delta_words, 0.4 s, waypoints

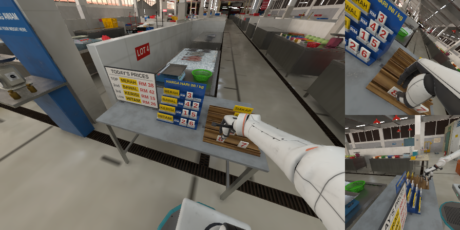R 311 557 447, 2 100 8, 33 -8 94, 20, tips 21 46 176, 34 87 178, 9 87 178, -14 57 94, -30 56 84. Base. Head 20 42. Camera 637, 0 66 75, 100 0 0

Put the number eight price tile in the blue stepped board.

R down 26 tipaway 1 ccw 1 close 8t500504500i500495500m500496500r500500500l500500500 B500500500 E499500
